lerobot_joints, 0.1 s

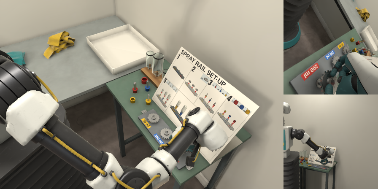R joints 6 47 82 82 -83 -99, 390 -436 839, 20 -5 -98, 5 100 -5, 9, tips 17 29 107, 18 62 108, 6 44 66, -10 42 59, -21 41 53. Torso joints 420. Base. Camera -84 -578 1631, 56 40 -72, 59 -81 0
{"j1.pos": 6.4, "j2.pos": 47.1, "j3.pos": 82.3, "j4.pos": 81.8, "j5.pos": -83.0, "j6.pos": -98.8, "grip.pos": 10, "thumb_x.pos": 16.9, "thumb_y.pos": 28.8, "thumb_z.pos": 106.9, "index_x.pos": 18.2, "index_y.pos": 62.3, "index_z.pos": 107.7, "middle_x.pos": 6.5, "middle_y.pos": 43.7, "middle_z.pos": 66.3, "ring_x.pos": -10.4, "ring_y.pos": 41.9, "ring_z.pos": 58.7, "little_x.pos": -21.2, "little_y.pos": 40.5, "little_z.pos": 53.2, "t1.pos": 419.9, "forward.pos": 0.0, "left.pos": 0.0, "turn_left.pos": 0.0}

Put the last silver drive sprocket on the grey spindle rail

{"j1.pos": 7.0, "j2.pos": 45.5, "j3.pos": 80.1, "j4.pos": 80.3, "j5.pos": -82.9, "j6.pos": -100.6, "grip.pos": 6, "thumb_x.pos": 17.1, "thumb_y.pos": 30.8, "thumb_z.pos": 105.0, "index_x.pos": 18.9, "index_y.pos": 58.2, "index_z.pos": 105.7, "middle_x.pos": 6.4, "middle_y.pos": 43.7, "middle_z.pos": 66.3, "ring_x.pos": -10.6, "ring_y.pos": 42.0, "ring_z.pos": 58.6, "little_x.pos": -20.7, "little_y.pos": 40.6, "little_z.pos": 53.3, "t1.pos": 419.9, "forward.pos": 0.0, "left.pos": 0.0, "turn_left.pos": 0.0}
